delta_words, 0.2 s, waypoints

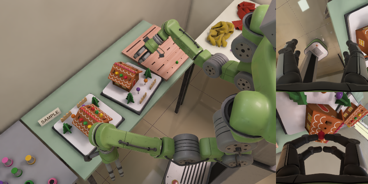R -10 966 871, -72 59 -36, -8 -58 -81, 12, tips 18 -15 130, 18 13 130, -18 9 128, -18 -8 128. L -112 964 315, 0 100 0, -43 0 90, 126, tips 18 74 147, 18 -74 147, -18 -74 147, -18 74 147. Base. Camera 1100, 0 83 56, 100 0 0

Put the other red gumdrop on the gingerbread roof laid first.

R left 22 near 16 tipnear 2 cw 1 tipleft 1 close 12t500503499i500496498m500501500r500499500 L right 0 tipaway 0 B500499500
